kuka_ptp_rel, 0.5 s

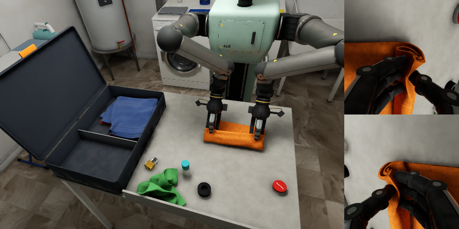R joints 107 5 -124 130 -73 -36 35, 449 -60 51, 55 0 -83, -83 -1 -55, 6, tips 0 -18 144, 23 -1 144, 0 6 146, -23 -1 144. L joints 104 25 -125 139 -74 -43 23, 444 145 54, 55 0 -84, 84 0 55, 8, tips 0 18 144, 23 1 145, 0 -7 147, -23 0 146. Torso joints 686. Base. Camera 1142 62 853, -65 -30 -70, -32 94 -10

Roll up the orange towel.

R: PTP_REL {A1 -0.59, A2 -10.19, A3 -6.17, A4 1.15, A5 -3.30, A6 -5.54, A7 14.67}
R: GRIP(0.0)
L: PTP_REL {A1 -1.29, A2 -11.33, A3 -7.93, A4 1.17, A5 -4.90, A6 -8.72, A7 17.64}
L: GRIP(0.1)
